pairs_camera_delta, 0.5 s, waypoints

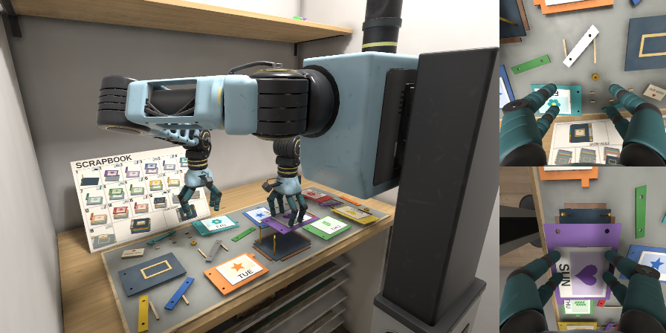R 113 152 841, 1 96 29, -59 -22 77, 61, tips 19 -38 131, 19 39 131, -19 38 131, -19 -39 131. L -154 131 855, 1 96 29, -86 16 -48, 72, tips 19 44 131, 19 -44 131, -19 -44 131, -19 44 131. Base. Camera 501, -1 -96 -29

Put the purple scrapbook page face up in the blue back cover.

R: position x=-14 y=+3 z=-5 rotation rx=-0.1 ry=+0.2 rz=+0.1 grip=-15 thumb thumb_x=+0 thumb_y=+27 thumb_z=-6 index index_x=+0 index_y=-40 index_z=-12 middle middle_x=+0 middle_y=-39 middle_z=-12 ring ring_x=+0 ring_y=+40 ring_z=-12 | L: position x=+0 y=+0 z=+0 rotation rx=-0.2 ry=+0.2 rz=+0.4 grip=+1 thumb thumb_x=+0 thumb_y=+0 thumb_z=+0 index index_x=+0 index_y=-1 index_z=+0 middle middle_x=+0 middle_y=-1 middle_z=+0 ring ring_x=+0 ring_y=+1 ring_z=+0 | base forward=+0 left=+0 turn_left=+0.0
